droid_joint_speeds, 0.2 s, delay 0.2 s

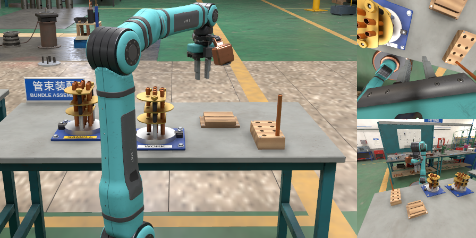R joints 48 -7 98 1 89 121, 410 -386 270, 1 1 -100, 18 -98 -1, 30. Base. Camera -1176 277 680, 89 -32 -32, -34 -94 0

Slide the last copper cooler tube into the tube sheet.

[0.35, 0.18, -0.13, 0.00, -0.04, -0.35, 0.73, 0.000, 0.000, 0.00]
